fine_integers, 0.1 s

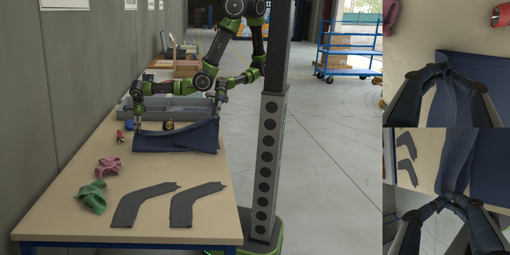R 170 164 1007, 3 61 -79, 43 -72 -54, 0, tips 0 -11 145, 12 3 146, -12 3 146. L 555 321 930, -4 22 -98, 34 -92 -22, 0, tips 0 6 144, 12 -10 147, -12 -10 146. Base. Camera -324 1879 1556, 33 -89 -32, -94 -35 2
16965,16381,100705,-24388,-5412,-2266,0,0,-1080,14479,1152,331,14632,-1151,260,14604,55464,32149,92992,-28741,-5067,83,0,0,643,14408,1151,-997,14747,-1151,-1019,14613,0,0,0

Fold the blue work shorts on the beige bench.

17909,13427,97164,-24432,-5226,-1697,0,0,1707,12799,1151,-1847,13390,-1152,-1907,13362,56150,30511,91118,-28343,-5044,-329,0,0,-2051,12720,1151,1484,13469,-1151,1184,13513,2,-13,-1
